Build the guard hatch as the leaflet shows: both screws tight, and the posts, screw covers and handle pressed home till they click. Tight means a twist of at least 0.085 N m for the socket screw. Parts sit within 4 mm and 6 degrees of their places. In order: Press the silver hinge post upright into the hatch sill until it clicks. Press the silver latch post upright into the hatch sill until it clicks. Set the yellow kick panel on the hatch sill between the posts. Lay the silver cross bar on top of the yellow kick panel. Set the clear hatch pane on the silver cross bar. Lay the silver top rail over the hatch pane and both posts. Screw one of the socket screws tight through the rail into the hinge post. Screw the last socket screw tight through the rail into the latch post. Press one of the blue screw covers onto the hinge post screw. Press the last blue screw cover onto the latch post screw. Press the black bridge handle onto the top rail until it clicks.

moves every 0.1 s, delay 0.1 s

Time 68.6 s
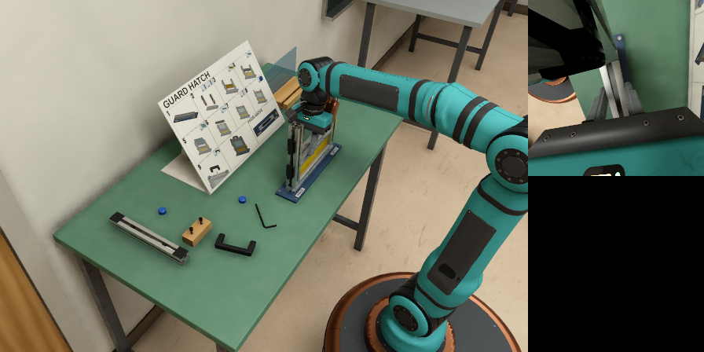C542 R535714511491599486417500556030

hold
hold
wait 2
R500486499
R500470499
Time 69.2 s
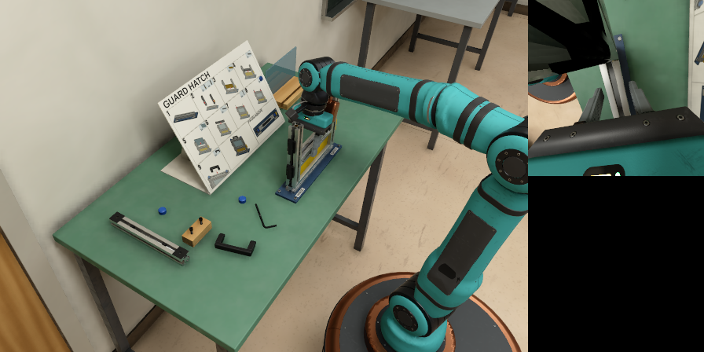C542 R535714511490598486417500556046

R500448500
R501433503
R500426516501500499500
R499429533
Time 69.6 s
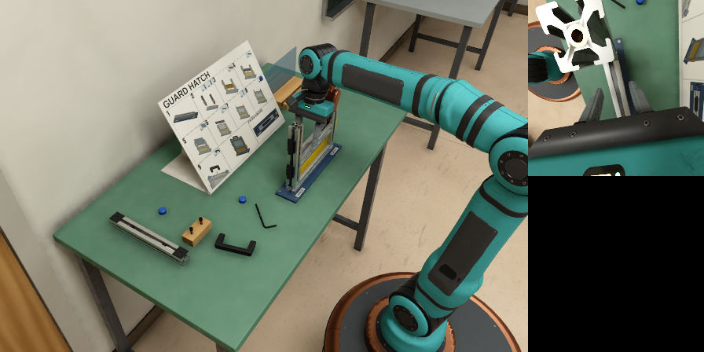C542 R535699512490598486417499556046

R497450555502500498500
R496473574502500498500
R496493585503500498500
R496503592503500498500
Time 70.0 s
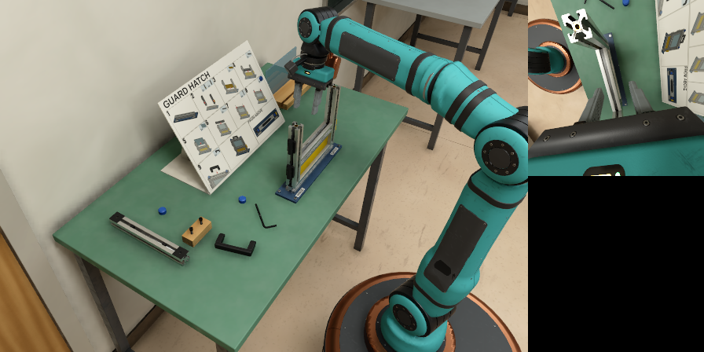C542 R534684528492599488417500556046

R496508593503500498500
R496510594504500498494
R496511594504500498500
R496511594504500498500
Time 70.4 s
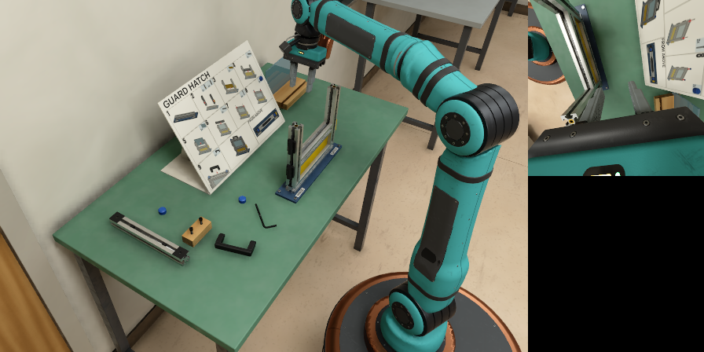C542 R533686556494599491417500556040

R496511594504500498500
R495511594504500498500
R495511594504500498500
R495511594504500498500
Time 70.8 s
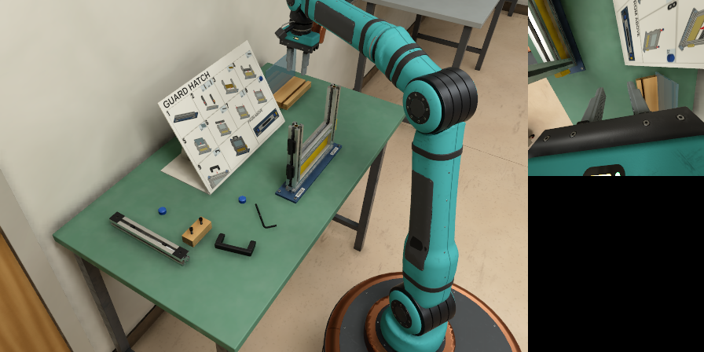C542 R532689585496600494417500556040

R495511594504500498500
R496511593504500498500
R496511591504500498500
R496511586
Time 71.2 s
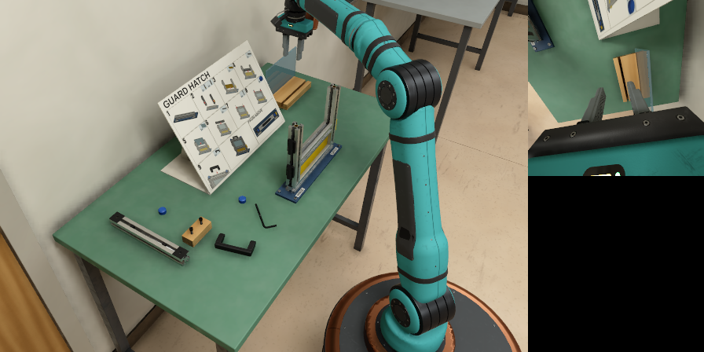C542 R530692614498600497417500556040

R496509572503500499500
R498507556502500499500
R499504534
hold
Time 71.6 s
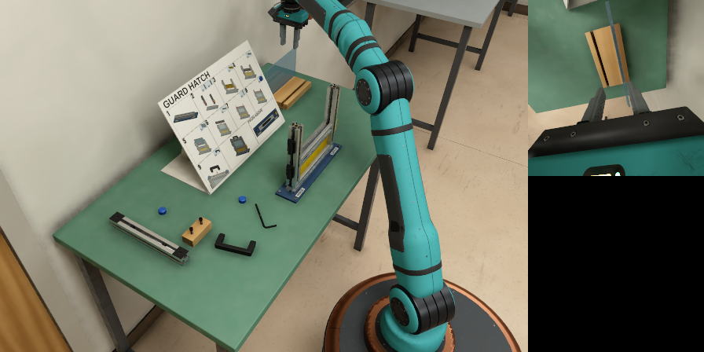C542 R530695636500600499417500556040

R500500506
hold
hold
hold
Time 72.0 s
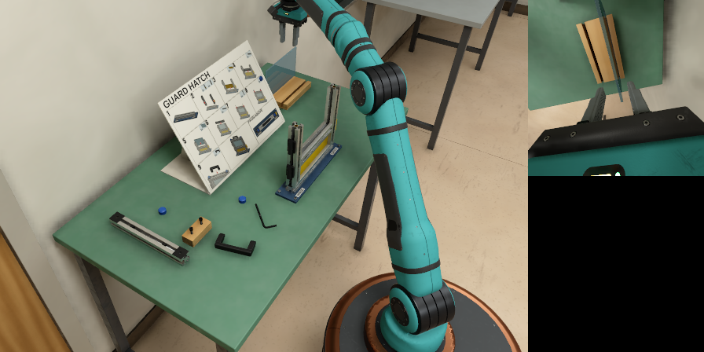C542 R530696639500600500417500556040

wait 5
R493504488
R486512479
R481522471
R482531471
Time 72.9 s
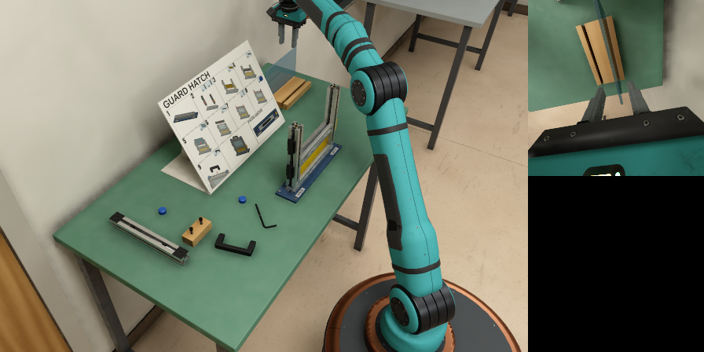C542 R527698635500600500417500556040

R487533479
R493529487
R497519493
hold
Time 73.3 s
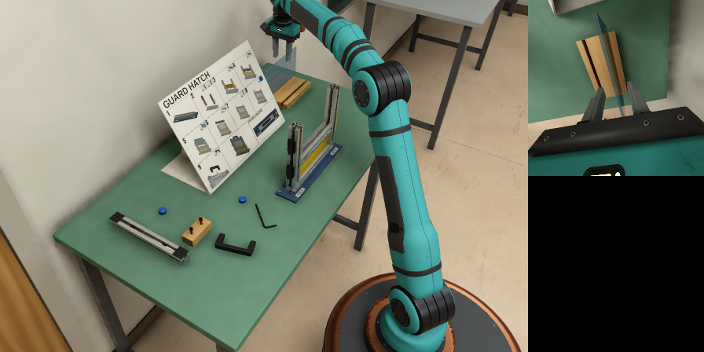C542 R523708630500600500417500556040

hold
R500499498500500500460
hold
hold
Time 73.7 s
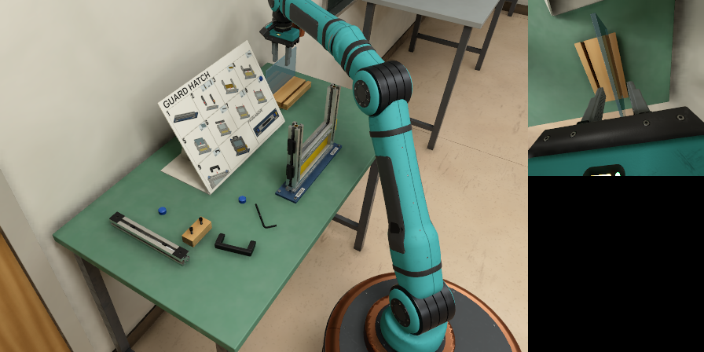C542 R523710629500600500417500556029

hold
hold
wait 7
R501485498
R501472497
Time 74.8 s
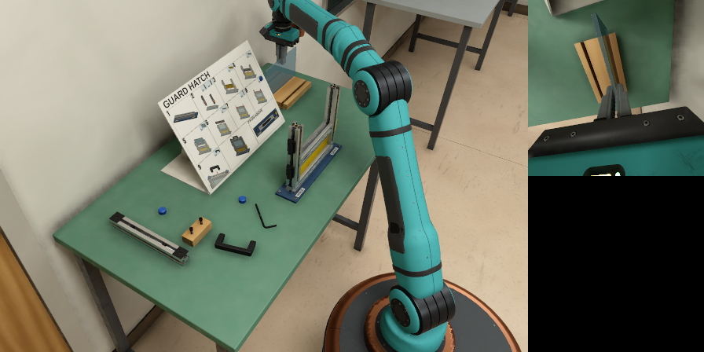C542 R523710629500600500417500556005

R506455492
R512444485
R523439471
R531438458
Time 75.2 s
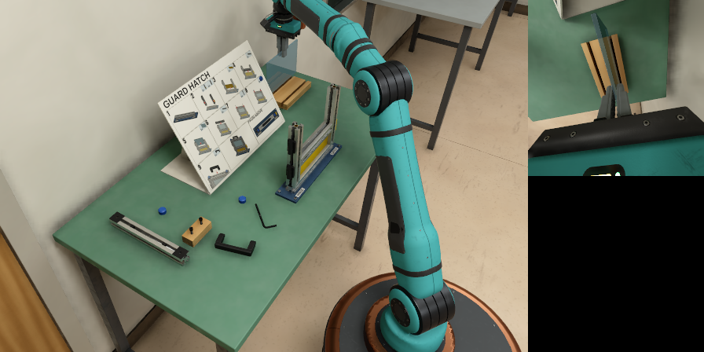C542 R525697627500600500417500556005

R534441446
R532443438
R527446433
R522448429
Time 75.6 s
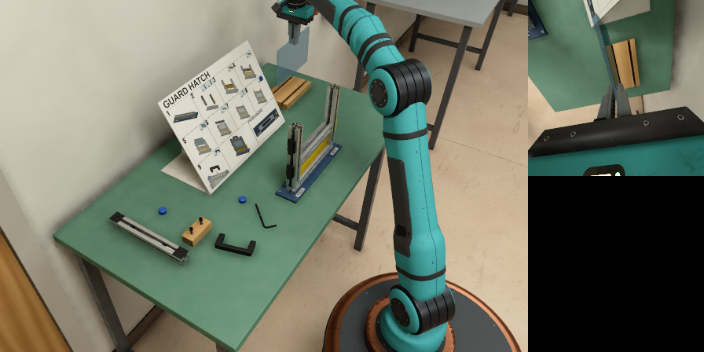C542 R534680611500600500417500556005

R516451425
R511453422
R506456420
R503457419
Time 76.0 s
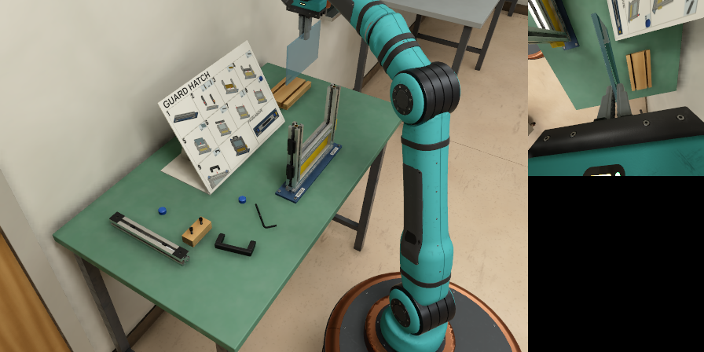C542 R539665589500600500417500556005

R501458419
R501459418
R502462417
R504466416
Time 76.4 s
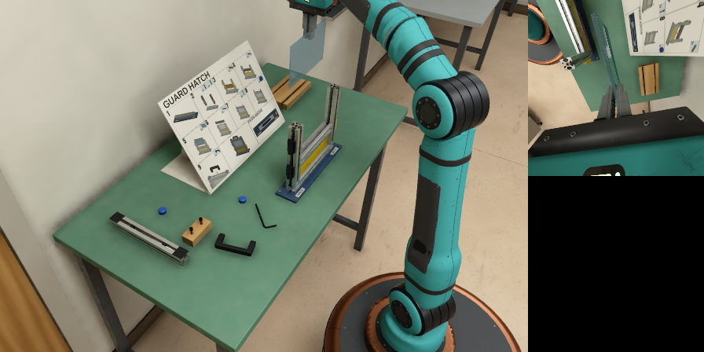C542 R539653564500600500417500556005

R509473414
R514480414
R518488416
R521496422
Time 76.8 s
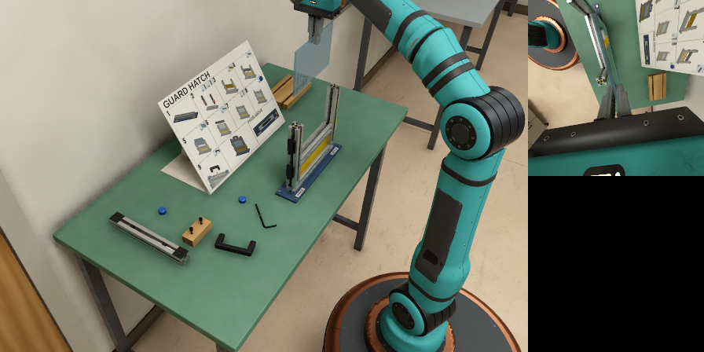C542 R541645539500600500417500556005

R520502435
R517504451
R512503469
hold
